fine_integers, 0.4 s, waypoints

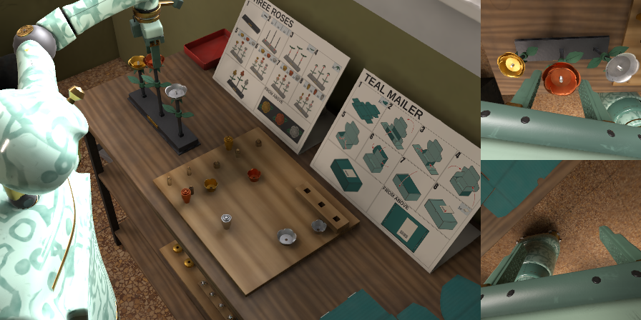R 521 -355 226, 0 0 -100, 0 -100 0, 110. L 284 672 234, 0 1 -100, 19 -98 -1, 57. Base. Camera 312 -566 1127, 11 67 -73, 99 -17 -1
52117,-35522,22569,31415,-3,-14,11000,28389,67181,23430,-31139,-3064,1,5742,0,0,0

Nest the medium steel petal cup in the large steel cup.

52129,-35544,22552,31415,-2,-7,11000,28459,67068,23831,-31154,-2931,7,6304,-12,-31,1
